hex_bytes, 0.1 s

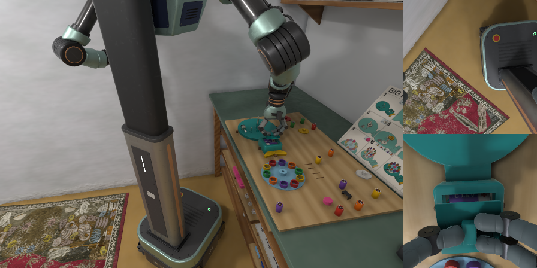R 281 528 793, 0 100 0, 99 0 15, 8, tips 0 -13 128, 12 12 130, -12 12 130. L -333 497 1133, 0 100 0, 74 0 -67, 126, tips 0 75 145, 12 -74 147, -12 -74 147. Base. Camera 608, -2 54 84, 100 4 0

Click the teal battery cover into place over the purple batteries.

800800800800800800FFF800800800800800800800800800800800800800800800000800800800800800800800800800800800800
